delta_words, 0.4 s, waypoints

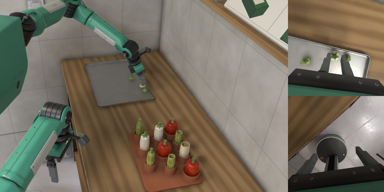R -229 814 753, 0 100 0, -19 0 -98, 110. L 37 946 1512, 35 93 13, 36 0 -93, 28. Base. Camera 1854, 3 57 82, 100 -5 0

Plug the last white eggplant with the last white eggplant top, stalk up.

R right 0 tipaway 0 L down 25 away 1 tipaway 0 B500500500
